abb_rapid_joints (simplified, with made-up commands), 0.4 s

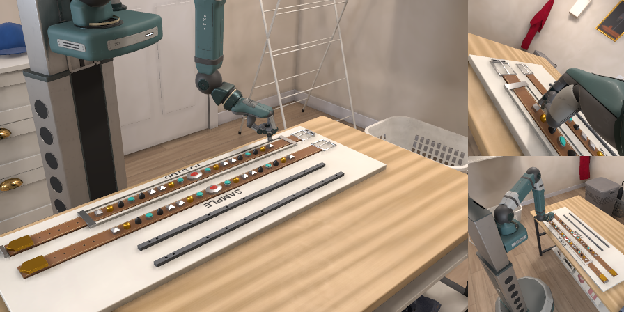R joints -12 63 119 -58 6, 564 128 772, 31 13 -94, 94 11 33, 0, tips 21 44 80, 18 48 124, 6 43 74. Torso joints 681. Base. Camera 1165 -978 1382, -48 74 -47, 84 55 0
MoveAbsJ [-12.2,63.1,119.1,-58.5,6.3], v10, fine, tool0;
g_MoveTo 0.0;
Set_thumb [21.1,44.1,80.2];
Set_index [17.6,47.6,124.5];
Set_middle [5.8,43.5,74.5];
Set_torso [681.4];
Set_base [0.0,0.0,0.0];

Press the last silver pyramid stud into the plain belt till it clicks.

MoveAbsJ [-12.3,55.8,123.2,-53.2,5.6], v100, fine, tool0;
Set_thumb [21.1,43.9,79.8];
Set_index [17.5,48.1,124.9];
Set_middle [5.8,43.3,75.2];
